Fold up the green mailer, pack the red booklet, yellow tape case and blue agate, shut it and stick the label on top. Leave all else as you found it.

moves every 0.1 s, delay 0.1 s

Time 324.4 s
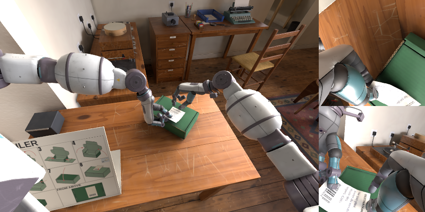C547 R526635378461591486425477562011t512533654i524575655m509555593e605605267 L512635355584553513533432565000t521452653i525435655m509446584e373553338 E529549

R506490508t505504500 Lm500500501
R503495505t509510500
R501499502t509510499
hold
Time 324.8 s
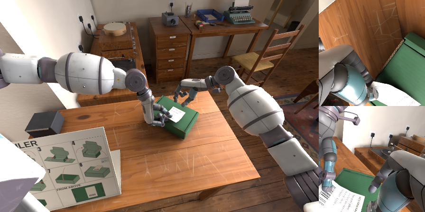C547 R527632381461591486424477561007t517537654i524575655m509555593e605603269 L512635355584553513533432565000t521453654i525436655m509446585e373553338 E529548

hold
hold
hold
hold
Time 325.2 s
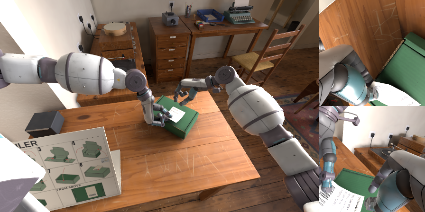C547 R527632381461591486425477561003t521541653i524575655m509555593e605603269 L512635355584553513533432565000t521453654i525436655m509446585e373553338 E529548

R501502500
hold
hold
hold
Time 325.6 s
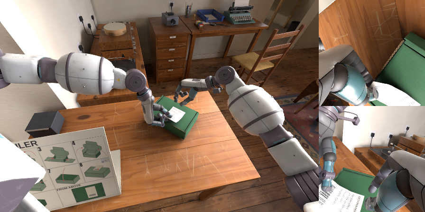C547 R528632381461591486425477561003t521541653i524575655m509555593e605603269 L512635355584553513533432565000t521453654i525436655m509446585e373553338 E529548

L501496502
L503492504
L505489507
L506490508
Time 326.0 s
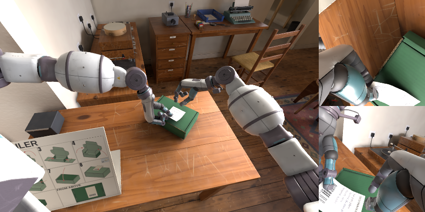C547 R528632381461591486425477561003t521541653i524575655m509555593e605603269 L513633356584553513533432565000t521453654i525436655m509446585e374552339 E529548

L507491509
L507492509
L504495506
hold
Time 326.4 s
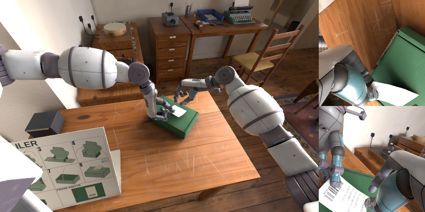C547 R528632381461591486425477561003t521541653i524575655m509555593e605603269 L515629359584553513533432565000t521453654i525436655m509446585e376552341 E529548

hold
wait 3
L500500499
L500500498
hold
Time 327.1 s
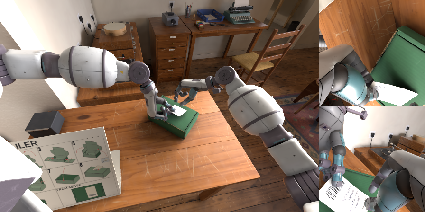C547 R528633381461591486425477561003t521541653i524575655m509555593e605603269 L515629359584553513533432565000t521453654i525436655m509446585e376552340 E529549

hold
Lt501495498i500502499
L500501501
R499501499 L500505501
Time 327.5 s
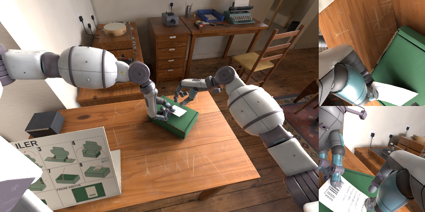C547 R528633381461591486425477561003t521541653i524575655m509555593e605603269 L515629359584553513533432565000t521453653i525437655m509446585e376552340 E529548

R499501498 L500509502
R498502497 L500512501
R498503496 L500512501
R497505495e503501496 L500511499e502500501
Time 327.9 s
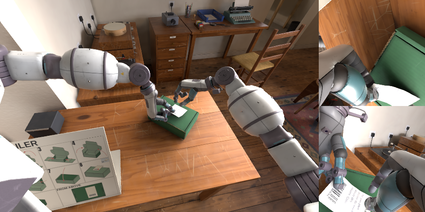C547 R527633380461591486425477561003t521541653i524575655m509555593e605604268 L515633360584553513533432565000t522454653i525438654m509446585e377554341 E529548

R497506495 L499509500
R498507496 L500505500
R499510498
R500511500
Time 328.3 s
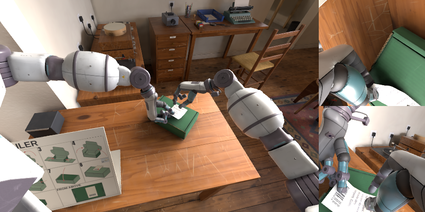C547 R526636378461591486424477561003t521541653i524575655m509555593e605605267 L515636360584553513533432565000t522454653i525438654m509446585e377554341 E529548

R500510500
R499510500
R498508500t499499500
R499502499
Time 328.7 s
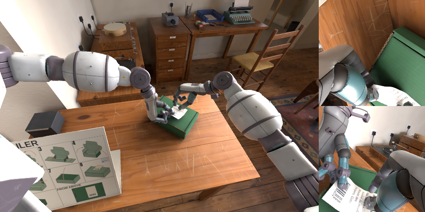C547 R527638379461591487425477561001t523543653i524575655m509555593e605606268 L515636360584553513533432565000t522454653i525438654m509446585e377554342 E529548

R501495498t497497501
R507493494
R514495490
R514505490t501500500
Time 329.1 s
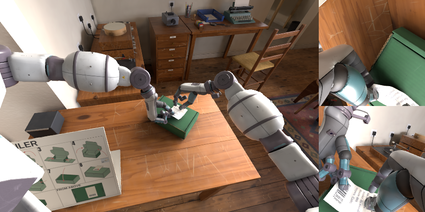C547 R528636377461591486424477561003t521541653i524575655m509555593e608605264 L515636359584553513533432565000t522454653i525438654m509446585e377554341 E529549

R507511495t501501500
R501511499
R499507500
R497501501t498498500
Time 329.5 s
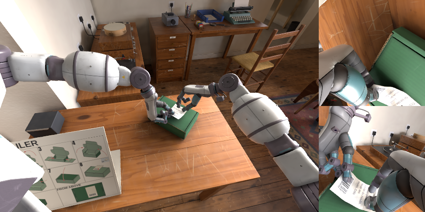C547 R531637375461591487425477561001t523543653i524575655m509555593e608606263 L515636360584553513533432565000t522454653i525438654m509446585e377554342 E529548

R493494504
R481493513e491494515
R469495521
R472505518 L499500500
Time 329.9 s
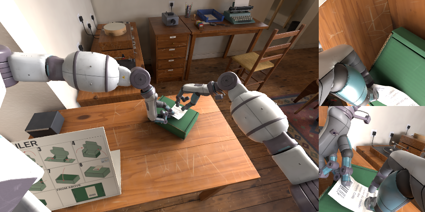C547 R527635378461591486424477561003t521541653i524575655m509555593e604604268 L515636359584553513533432565000t522454653i525438654m509446585e377554341 E529549

R485512510
R498512502
R501507499
R502499500
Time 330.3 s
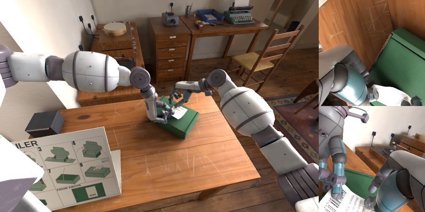C547 R521637382461591486424477561001t523544652i524575655m509555593e601605271 L515636360584553513533432565000t522454653i525438654m509446585e377554341 E529549

R504491501t498497501
R512487499t498496502
R520488496t500499501
R518494495
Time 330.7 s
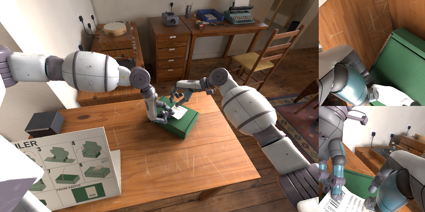C547 R524634381461591486424477561004t521540654i524575655m509555593e604604269 L515636359584553513533432565000t522454653i525438654m509446585e377553341 E529549

Rt500501499
hold
hold
hold
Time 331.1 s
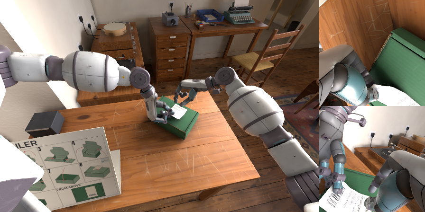C547 R527633381461591486425477561003t521541653i524575655m509555593e605604269 L515636359584553513533432565000t522454653i525438654m509446585e377554341 E529548

hold
hold
R500500500
hold
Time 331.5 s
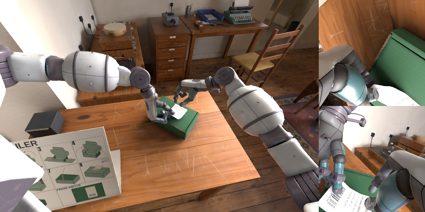C547 R527633381461591486425477561003t521541653i524575655m509555593e605604269 L515636359584553513533432565000t522454653i525438654m509446585e377554341 E529548

hold
L501499502
L503497504
L503496505
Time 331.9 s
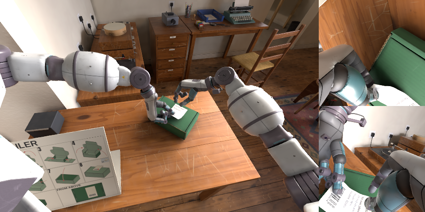C547 R527633381461591486425477561003t521541653i524575655m509555593e605604269 L515635360584553513533432565000t522454653i525438654m509446585e378554341 E529548

R501500500 L503496504
L502498503
hold
hold
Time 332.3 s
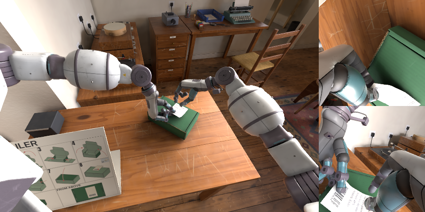C547 R528633381461591486425477561003t521541653i524575655m509555593e605603269 L516634361584553513533432565000t522454653i525438654m509446585e378553342 E529549

hold
R498501498 L499501498
R497502495 L497503496
R496504492 L496505495
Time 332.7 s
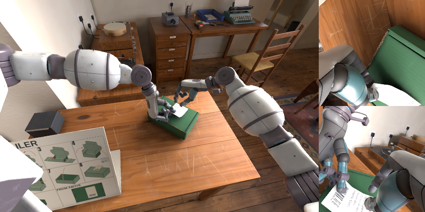C547 R527633380461591486425477561003t521541653i524575655m509555593e605604268 L516634361584553513533432565000t522454653i525438654m509446585e378554342 E529548

R495505492 L497505496
R495508493 L498503497
R497510496
R498512498
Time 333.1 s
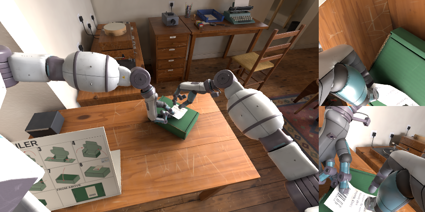C547 R526636377461591486425477561003t521541653i524575655m509555593e605606266 L515636359584553513533432565000t522454653i525438654m509446585e377554341 E529548

R499512499e500502498
R499510499
hold
hold
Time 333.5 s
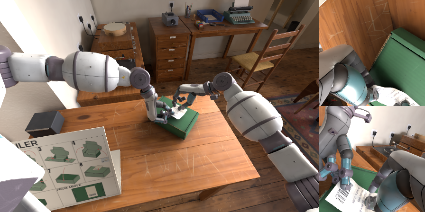C547 R526637377461591487424477561000t522544652i524575655m509555593e606606267 L515636360584553513533432565000t522454653i525438654m509446585e377554342 E529548

Rt499497502
Rt498496502 Lt501492498m500500499
Lt501502500m500500499
Rt497494502 Lt502502499m500500501
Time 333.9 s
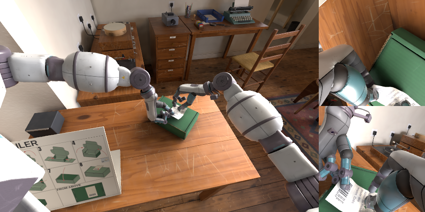C547 R526637377462591486424477561000t523545653i524575655m509555593e606606267 L515636360584553513533432565000t522454653i525438654m509446584e377554341 E529548

Rt497493502 Lm500500501
Lt502502500
R498509500t496492501 Lt501504501
Rt496491501 Lt500506501
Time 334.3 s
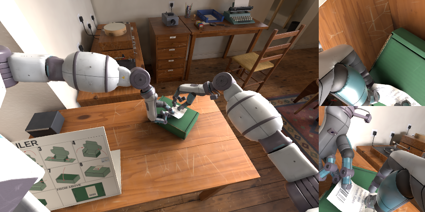C547 R526637377462591487424477561000t523545653i524575655m509555593e606606267 L515636359584553513533432565000t523459653i526441653m509446585e377554341 E529548

Rt496491501 Lt499506501
Rt496490502 Lt498505500
Rt496490502 Lt498504500
Lt498504500
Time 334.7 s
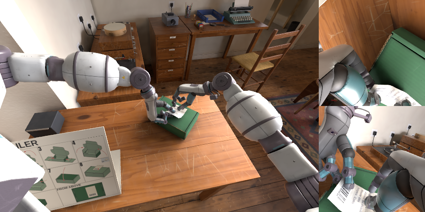C547 R525637377462591487424477561001t522544653i524575655m509555593e606606267 L515636359584553513533432565001t522466654i526442653m509446585e377554342 E529548

Rt495489502 Lt498504500
Lt499504500
Lt499504500
Rt495488502 Lt499504500
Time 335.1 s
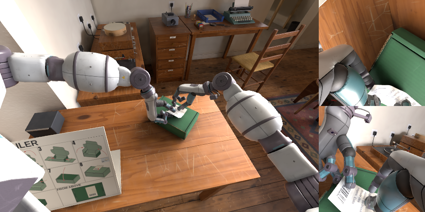C547 R525637377461591487424477561001t522543653i524575655m509555593e606606267 L515636360584553513533432565006t520471654i526442653m509446585e377554342 E529548

Lt499504500
L500501502t499504500
Rt495488502 L501501503
hold
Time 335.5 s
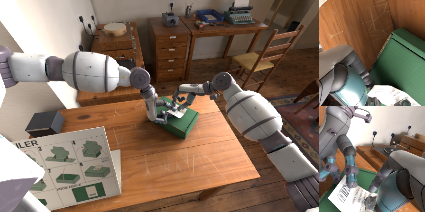C547 R525637377461591487424477561001t522543653i524575655m509555593e606606267 L515636360584553513533432565011t519475654i526443653m509446585e377554342 E529549

Rt495487502
hold
hold
Rt494487503 L499502500
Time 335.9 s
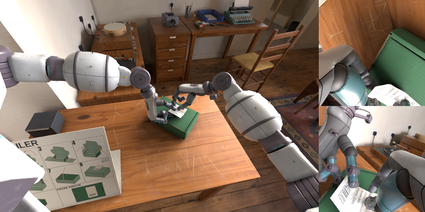C547 R525637377461591487424477561001t522543653i524575655m509555593e606606267 L515636360584553513533432565011t519476654i526443653m509446585e378554342 E529548

L499504499
Rt494486503 L498506498
Rt494486502 L498505498
L497504497
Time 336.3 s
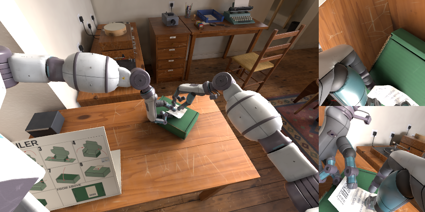C547 R525637378461591487424477561001t521543654i524575655m509555593e606606267 L514637359584553513533432565011t519476654i526443653m509446585e377554341 E529548

Rt494485502 L497502497
L498501497
R501510499 L497500497i499495502
hold
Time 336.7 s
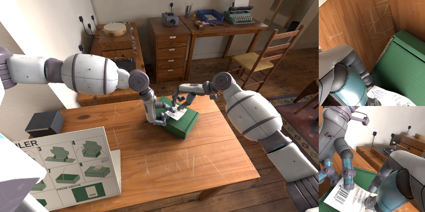C547 R525637377461591487424477561001t522543654i524575655m509555593e606606267 L514638358584553513533432565011t519476654i526444652m509446585e376554340 E529549

Rt494485501
Rt493484501
hold
hold
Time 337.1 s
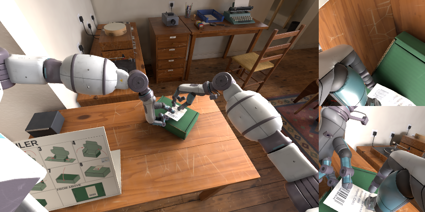C547 R525637377461591487424477561002t521542653i524575655m509555593e606606267 L513638357584553513533432565013t519476654i526440654m509446585e376554340 E529548

hold
hold
L502501501
Lt501499499
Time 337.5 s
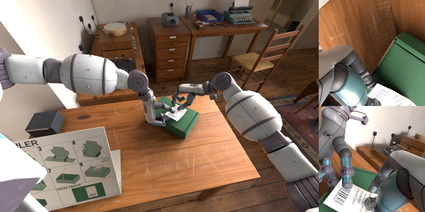C547 R525637377461591487424477561002t521542652i524575655m509555593e606606267 L513638357584553513533432565013t519476654i526440654m509446585e376554340 E529549

Rt495485503
hold
hold
hold
L499501499
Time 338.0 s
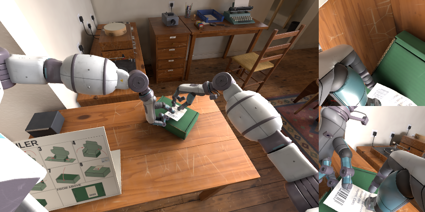C547 R525637377461591487424477561002t521542653i524575655m509555593e606606267 L513638357584553513533432565012t520475653i526440654m509446585e376554340 E529548

Rt494484502 L498501497t500499500
L497501495
L496501495
L494501493
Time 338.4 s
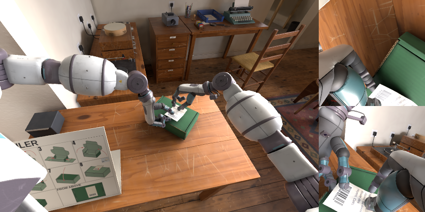C547 R525637377461591487424477561002t521542653i524575655m509555593e606606267 L512638355584553513533432565011t520474653i526440654m509446585e375554339 E529548

L493501491
L493501489
Rt495485502 L493501490
L495501494
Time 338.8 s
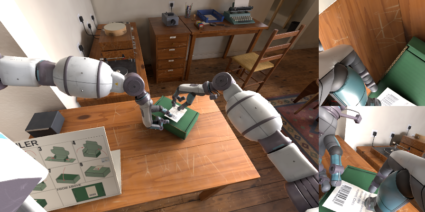C547 R525637377461591487424477561002t521542653i524575655m509555593e606606267 L509638351584553513533432565011t520474653i526440654m509446585e372554337 E529548

L498501499
hold
L501501501
hold
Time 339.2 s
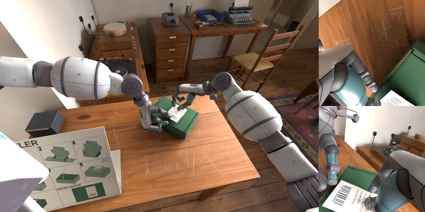C547 R525637377461591487424477561002t521542653i524575655m509555593e606606267 L509638350584553513533432565011t520474653i526440654m509446585e371553336 E529549

hold
hold
L499501501
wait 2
Rt495486503
